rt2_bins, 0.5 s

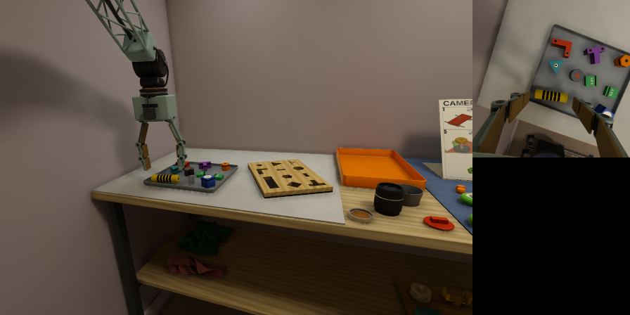R 1003 282 72, 0 0 -100, 20 -98 0, 115. Base. Camera 323 -232 327, 91 31 -29, 32 -95 -4

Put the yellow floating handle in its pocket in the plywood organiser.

0 127 128 122 128 128 126 88 128 128 128
